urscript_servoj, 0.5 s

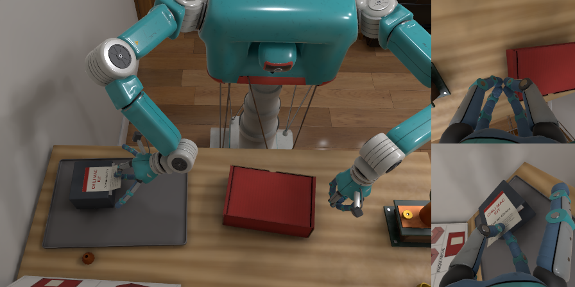R joints 101 53 -123 102 -109 100 155, 466 -440 914, 5 -87 -49, -2 49 -87, 0, tips 0 -5 122, 91 0 113, 0 4 122, -91 0 112. L joints 88 47 -72 84 -84 79 -3, 549 143 969, 11 -20 -97, 53 -82 23, 7, tips 0 10 123, 10 0 123, 0 -10 124, -10 0 123. Torso joints 403. Base. Camera 944 -151 1899, -51 -2 -86, -3 100 0
servoj([1.7597, 0.9228, -2.1418, 1.7782, -1.8988, 1.7537, 2.7103]) # right
rq_move(255) # right
set_thumb([0.000, -0.005, 0.122]) # right
set_index([0.091, 0.000, 0.113]) # right
set_middle([0.000, 0.004, 0.122]) # right
set_ring([-0.091, 0.000, 0.112]) # right
servoj([1.5361, 0.8275, -1.2488, 1.4678, -1.4647, 1.3751, -0.0481]) # left
rq_move(241) # left
set_thumb([0.000, 0.010, 0.123]) # left
set_index([0.010, 0.000, 0.123]) # left
set_middle([0.000, -0.010, 0.124]) # left
set_ring([-0.010, 0.000, 0.123]) # left
set_torso([0.403])
set_base([0.000, 0.000, 0.0000])

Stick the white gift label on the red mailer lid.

servoj([1.8616, 0.9624, -2.1331, 1.8258, -1.8455, 1.8007, 2.6643]) # right
set_thumb([0.000, 0.006, 0.115]) # right
set_index([0.083, 0.000, 0.119]) # right
set_middle([0.000, -0.009, 0.113]) # right
set_ring([-0.081, 0.000, 0.119]) # right
servoj([1.5345, 0.8272, -1.2494, 1.4677, -1.4656, 1.3737, -0.0484]) # left
rq_move(242) # left
set_index([0.010, 0.000, 0.124]) # left
set_middle([0.000, -0.010, 0.123]) # left
